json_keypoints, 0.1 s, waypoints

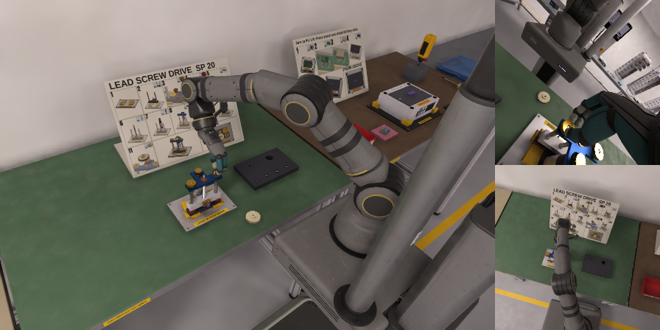R 413 203 146, 0 0 -100, -99 13 0, 12, tips 13 27 105, 20 51 105, 5 52 105. Base. Camera -170 599 788, 57 -49 -66, -59 -80 9
{"arm": {"points": [413.0, 202.5, 266.3, 428.6, 200.6, 146.3, 396.9, 204.8, 146.4], "thumb": [13.4, 26.9, 104.5], "index": [19.5, 51.3, 104.9], "middle": [5.0, 51.6, 104.9]}, "base": [0.0, 0.0, 0.000]}

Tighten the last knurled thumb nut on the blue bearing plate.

{"arm": {"points": [413.0, 203.3, 257.2, 428.9, 202.9, 137.2, 396.8, 203.7, 137.2], "thumb": [13.1, 26.7, 104.5], "index": [19.5, 50.4, 105.1], "middle": [4.9, 51.7, 105.3]}, "base": [0.2, -0.5, 0.000]}
